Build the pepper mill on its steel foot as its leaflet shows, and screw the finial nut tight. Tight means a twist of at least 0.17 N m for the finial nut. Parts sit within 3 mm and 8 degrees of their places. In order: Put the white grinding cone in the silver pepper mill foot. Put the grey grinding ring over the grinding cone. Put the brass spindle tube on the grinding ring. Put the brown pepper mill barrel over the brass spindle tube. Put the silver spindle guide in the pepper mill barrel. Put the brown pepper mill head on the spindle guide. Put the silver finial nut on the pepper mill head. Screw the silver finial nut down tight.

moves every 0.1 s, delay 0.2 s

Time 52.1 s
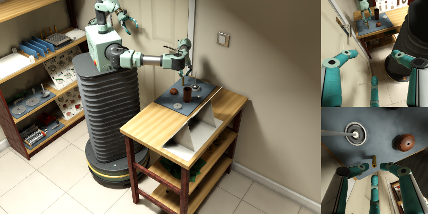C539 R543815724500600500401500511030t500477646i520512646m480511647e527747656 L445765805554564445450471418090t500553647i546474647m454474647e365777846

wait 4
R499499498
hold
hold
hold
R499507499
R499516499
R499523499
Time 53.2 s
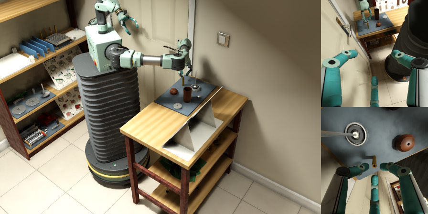C539 R543815724500600500401500511030t500477646i520512646m480511647e527748656 L445765805554564445450471418090t500553647i546474647m454474647e365777846

R500524499
R499520499
R499515499
R499508499
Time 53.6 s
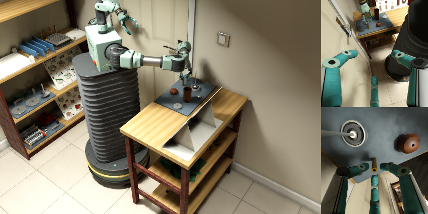C539 R543822724500600500401500511030t500477646i520512646m480511647e527753656 L445765805554564445450471418090t500553647i546474647m454474647e365777846

hold
hold
hold
Rt500503500i497498500m504497499
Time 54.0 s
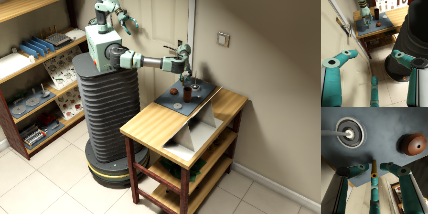C539 R543825724500600500401500511030t500477646i520512646m480511647e526754657 L445765805554564445450471418090t500553647i546474647m454474647e365777846

Rt500504500i496497500m505497499
Rt500504500m505497500
Rt500504500i496497500m504498500
Rt500504500i496498500m504498500
Rt500504500i496498500m504498500
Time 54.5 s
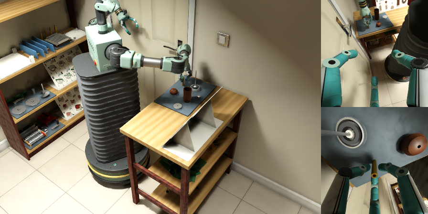C539 R543825724500600500401500511020t500481646i516509647m485508647e526754657 L445765805554564445450471418090t500553647i546474647m454474647e365777846

Rt500504500i496498500m504498500
Rt500504500i496498500m504498500
Rt500504500i496498500m504497500
Rt500501499i497498498m503498498
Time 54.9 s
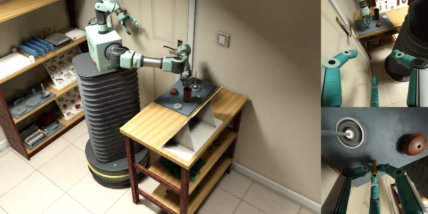C539 R543825724500600500401500511011t500486647i512507647m489507647e526754657 L445765805554564445450471418090t500553647i546474647m454474647e365777846

Rt500505497i492495495m508495495
Rt500509495i488493492m513492492
R500498498t500511495i487493492m513492492
R499491499
R500480499
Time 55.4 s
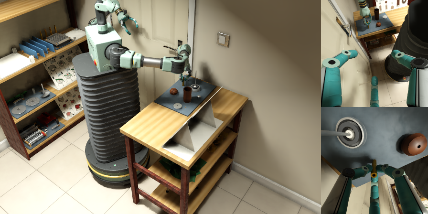C539 R543825724500600500401500511008t500486646i510506646m491506646e526754657 L445765805554564445450471418090t500553647i546474647m454474647e365777846

R500465498t500510495
R502453497
R506443494
R512439492
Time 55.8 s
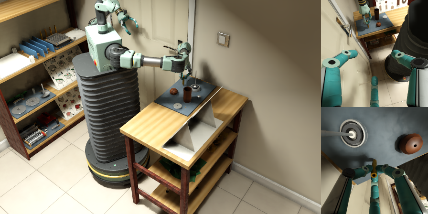C539 R543818724500600500401500511008t500487646i510506646m491506646e527748656 L445765805554564445450471418090t500553647i546474647m454474647e365777846

R520440487
R525445484
R529453481
R529461481i489492494
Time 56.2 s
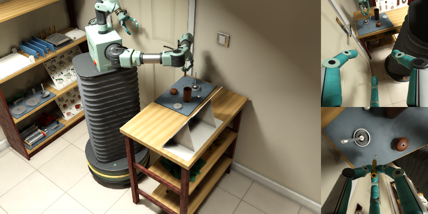C539 R549797720500600500401500511008t500487646i510506646m491506646e526736653 L445765805554564445450471418090t500553647i546474647m454474647e365777846

R528467482
R525472484
R521477486
R516482488i488493493m511491493
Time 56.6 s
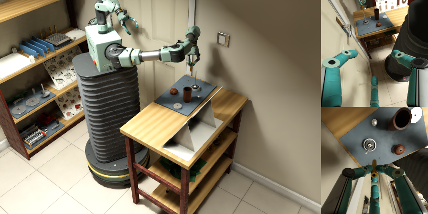C539 R557786715500600500401500511008t500487646i510506646m491506646e525729652 L445765805554564445450471418090t500553647i546474647m454474647e365777846

R512486491
R508490494
R504494496
hold
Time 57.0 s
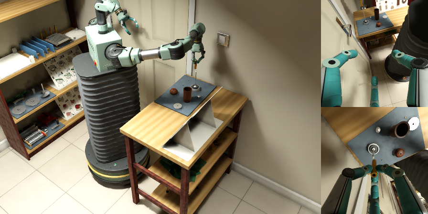C539 R563780712500600500401500511008t500487646i510506646m491506646e524726652 L445765805554564445450471418090t500553647i546474647m454474647e365777846

hold
hold
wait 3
R498505499499500499500
R497511500498500498500
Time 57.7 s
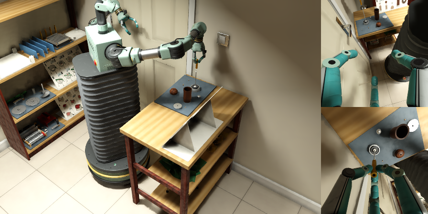C539 R564780711500600500401500511008t500487646i510506646m491506646e524725653 L445765805554564445450471418090t500553647i546474647m454474647e365777846

R497515500
R498515499
R499513499i489492493m510491493
R499511499
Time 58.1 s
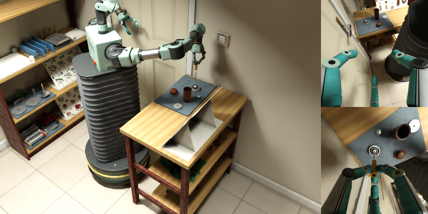C539 R563785711501600498401502511008t500487646i510506646m491506646e525727653 L445765805554564445450471418090t500553647i546474647m454474647e365777846

R499508499
R499506499
hold
R499501499
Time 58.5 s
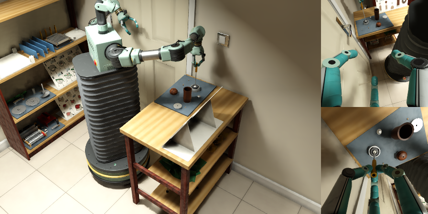C539 R563788711501600498401502511008t500486646i510505646m491505646e525730652 L445765805554564445450471418090t500553647i546474647m454474647e365777846

hold
hold
hold
R499509498
R499520498
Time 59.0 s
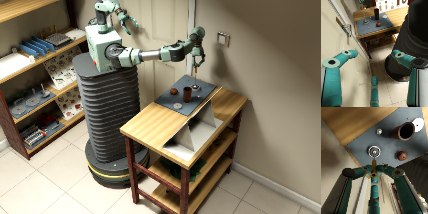C539 R563788712501600498401502511008t500486646i510505646m491505646e525730652 L445765805554564445450471418090t500553647i546474647m454474647e365777846

R499533498
R499539499
R499541499
R499538499
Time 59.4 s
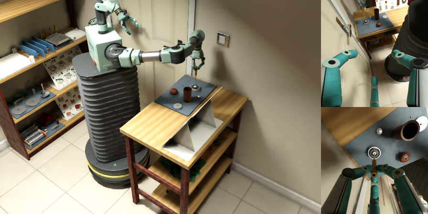C539 R563799711501600498401502511008t500486646i510505646m491505646e526736652 L445765805554564445450471418090t500553647i546474647m454474647e365777846

R499534499
R499530499
R499525499
R499520499t500511494i490492493m510490493
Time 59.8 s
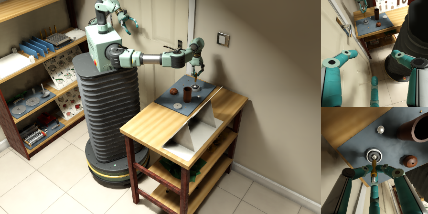C539 R563810711501600498401501511008t500486646i510505646m491505646e526743652 L445765805554564445450471418090t500553647i546474647m454474647e365777846

R499516499
R499512499t500509496i492494495m507493495
R499508499t500503499i497498499m503498499
Rt500499500i501501500m500501500
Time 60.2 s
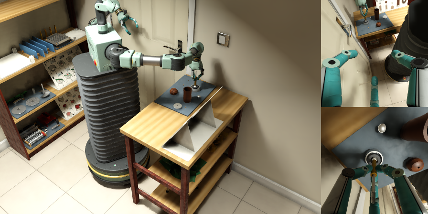C539 R563817711501600498401502511008t500486646i510505646m490505646e526747652 L445765805554564445450471418090t500553647i546474647m454474647e365777846

Rt500498500i502501500m498501500
Rt500497500i503502500m497502500
Rt500496500i503502500m496502500
Rt500496500i505503500m494503500
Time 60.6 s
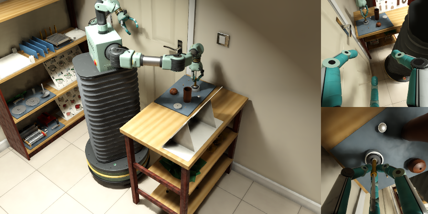C539 R563818711502600498401502511014t500483647i513507646m488507647e526748653 L445765805554564445450471418090t500553647i546474647m454474647e365777846

Rt500498500
Ri503502500m497502500
hold
hold
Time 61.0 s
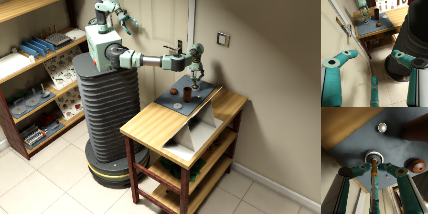C539 R563818711501600498401502511023t500480647i517509646m483509647e526748653 L445765805554564445450471418090t500553647i546474647m454474647e365777846

hold
R498487495t500492500i507504500m493504500
R496476490t500483500i514509500m485509500
R490469477t500476500i521512500m479512500
R482471462
R477480449501500501500m490506500
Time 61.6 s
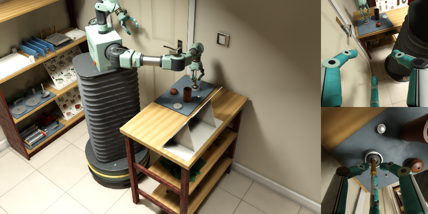C539 R563813710502600498401502511043t500469647i525515646m475514647e526744649 L445765805553564445450471418090t500553647i546474647m454474647e365777846

R474489443
R473496442501500502500
R475499446
R479500455
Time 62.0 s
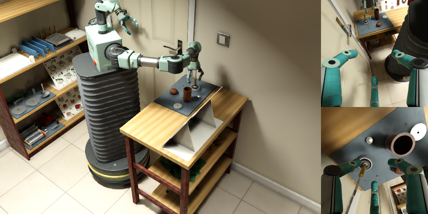C539 R554807691501600499401501511073t500455647i539522646m462522647e520741630 L445765805554564445450471418090t500553647i546474647m454474647e365777846

R484500467
R490500480500500501500
hold
R498499497
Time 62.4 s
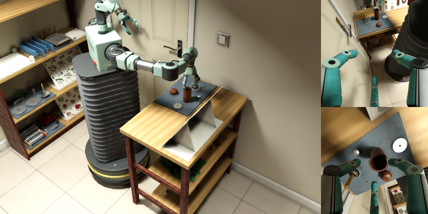C539 R548808680500600500401500511073t500455647i539522646m461522647e514742618 L445765805553564445450471418090t500553647i546474647m454474647e365777846

hold
hold
hold
hold
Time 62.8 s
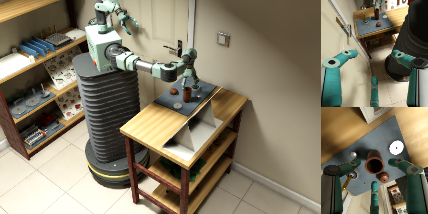C539 R547808678500600499401500511073t500455647i539522646m461522647e513742617 L445765805554564445450471418090t500553647i546474647m454474647e365777847

hold
hold
R499499500
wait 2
R498507500
R497516501
R497524501
R498526500
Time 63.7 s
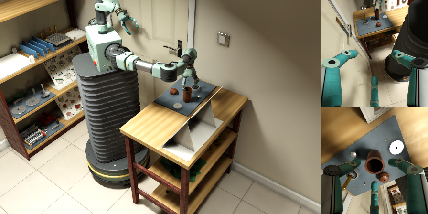C539 R547809679500600499401500511073t500455647i539522646m461522647e513743618 L445765805554564445450471418090t500553647i546474647m454474647e365777847

R499522499
R499516499
hold
R499503500
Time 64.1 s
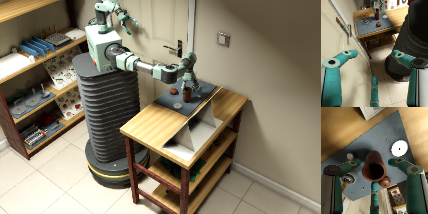C539 R547818679500600499401500511073t500455647i539522646m461522647e514747618 L445765805553564445450471418090t500553647i546474647m454474647e365777847

hold
hold
hold
Rt500504500i496498500m504498500
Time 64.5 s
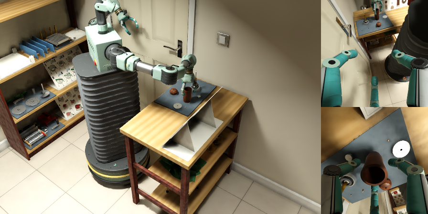C539 R547819679500600499401500511073t500455647i539522646m461522647e514747618 L445765805554564445450471418090t500553647i546474647m454474647e365777847

Rt500505500
Rt500505500i496498500m505497500
Rt500505500i496498500m505497500
Rt500505500i496498500m505497500
Rt500505500i496498500m505497500
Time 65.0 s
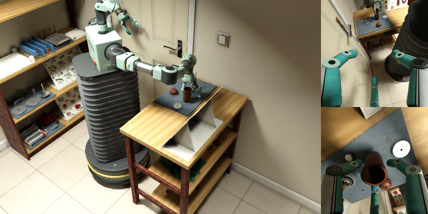C539 R547819679500600499401500511063t500460647i535520646m466520647e514747618 L445765805554564445450471418090t500553647i546474647m454474647e365777847

Rt500506500i496498500m505497500
Rt500506500i496498500m505497500
Rt500506500i496498500m505497500
Rt500503499i497498499m504498499
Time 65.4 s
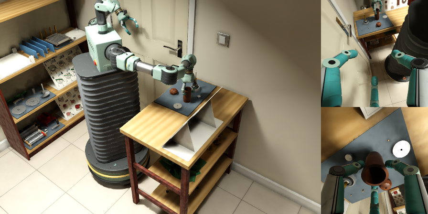C539 R547819679500600499401500511052t500467647i531518647m471517647e514747618 L445765805554564445450471418090t500553647i546474647m454474647e365777847

R499499499t500509496i489493496m512493495
Rt500515494i481489492m519488491
R499498499t500518493i479488491m521487490
R499490499t500517494i479488492m520488491
R500480500
R500466502
R501454504i480488492
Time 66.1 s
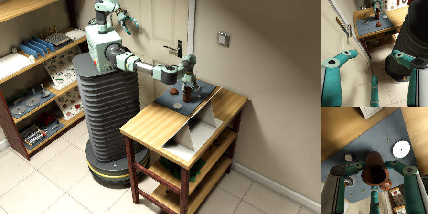C539 R547818679500600499401500511049t500468646i529517646m473516646e514746618 L445765805553564445450471418090t500553647i546474647m454474647e365777847

R503445509
R506440514e506467515
R510440521e510466525
R513443528
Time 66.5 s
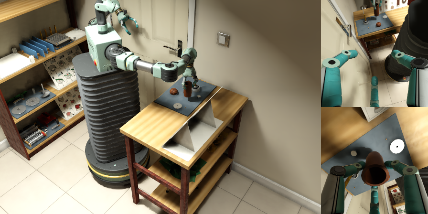C539 R548803681500600500401500511049t500468646i529517646m473516646e515739620 L445765805554564445450471418090t500553647i546474647m454474647e365777846

R516449535
R518456539
R518464540
R517470539
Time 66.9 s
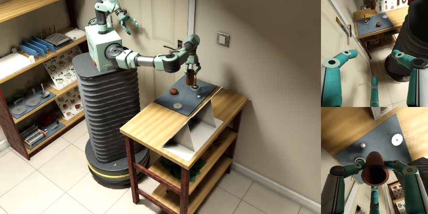C539 R553785690500600500401500511049t500468646i529517646m473516646e519728631 L445765805554564445450471418090t500553647i546474647m454474647e365777847

R516476535
R514481531
R512486526
R510490521
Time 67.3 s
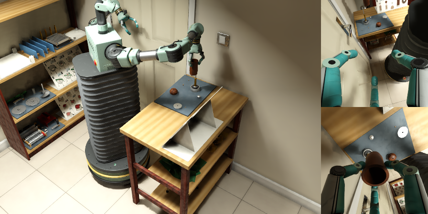C539 R559775703499600499401499511049t500468646i529517646m473516646e522722646 L445765805554564445450471418090t500553647i546474647m454474647e365777847

R507496515
R504500509
R502502504
hold
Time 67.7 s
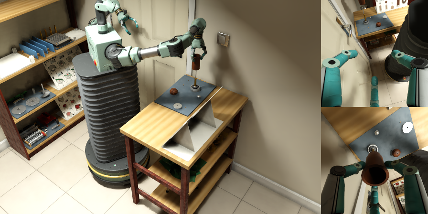C539 R563773711499600499401499511049t500468646i529517646m473516646e523721653 L445765805554564445450471418090t500553647i546474647m454474647e365777846

hold
hold
hold
hold
hold
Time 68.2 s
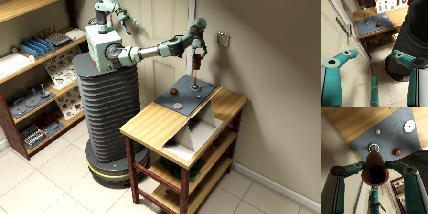C539 R563773711500600499401500511049t500468646i529517646m473516646e523721654 L445765805554564445450471418090t500553647i546474647m454474647e365777846

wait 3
R499499498
Ri481487492
hold
hold
R500509499
R501521499500500501500
R500538499
R500549499500500501500
